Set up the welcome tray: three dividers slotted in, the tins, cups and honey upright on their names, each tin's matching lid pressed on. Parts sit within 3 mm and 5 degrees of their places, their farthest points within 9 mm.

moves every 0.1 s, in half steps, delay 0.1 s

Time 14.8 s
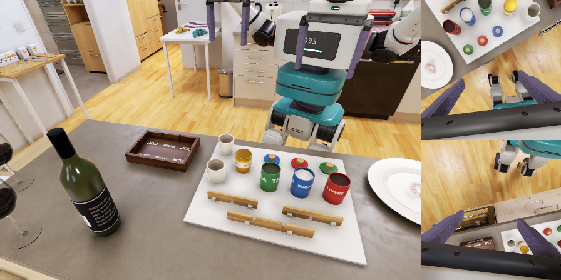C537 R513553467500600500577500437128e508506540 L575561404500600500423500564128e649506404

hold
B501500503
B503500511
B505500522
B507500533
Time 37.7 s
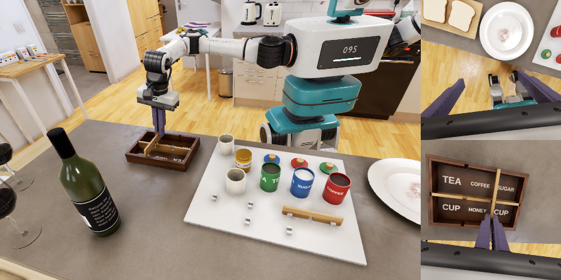C537 R447618417490599502405490530005e478557486 L655561380500600500401500487128e705507434

R500522500497500486500
R500524500500500492500e500510498
R500524502501500494500e496510493
R500520500
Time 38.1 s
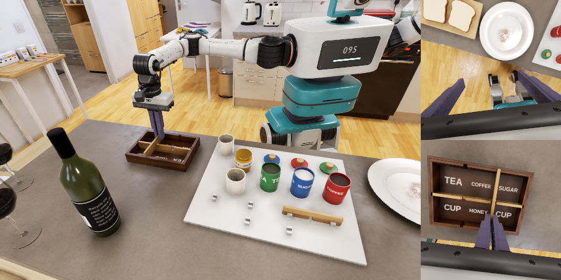C537 R447621417498600499405498530005e478559486 L655561380500600500401500487128e705507434

R500518500
R500516500
R500510500
hold
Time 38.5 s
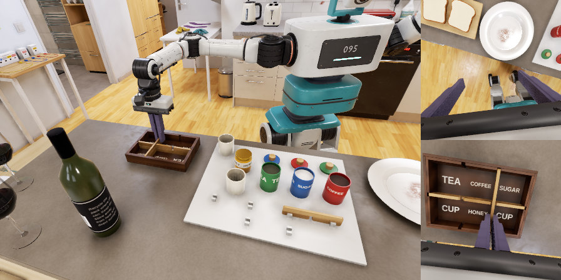C537 R447624417500600499405500530005e477559486 L655561380500600500401500487128e705506434

hold
R500506500502500500521
R500504500
R500502500
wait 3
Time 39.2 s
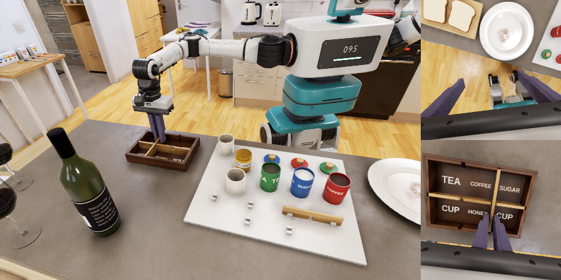C537 R447624417500600500405500530022e477559486 L655561380500600500401500487128e705506434

hold
hold
R502480500
R505456497
R519434485
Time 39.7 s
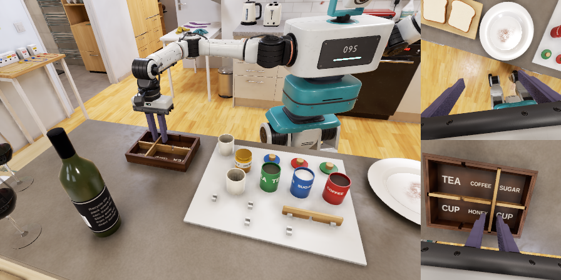C537 R447621417500600500405500530026e477559486 L655561380500600500401500487128e705506434

R534424471500498500500
R548436460500494500500e492474469
R555456456500490500500e494466468
R550474461502480500500
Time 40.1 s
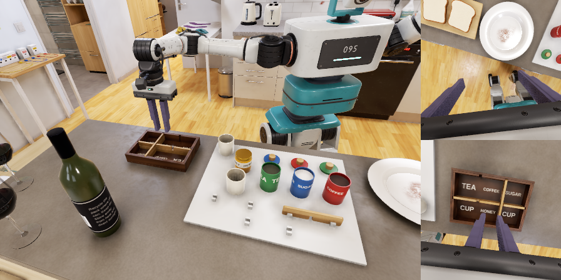C537 R454608411500600500404500528026e476555482 L655561380500600500401500487128e705506434

R541486467500470498500
R541492465500464498500
R548494460500464500500
R561496448500464500500
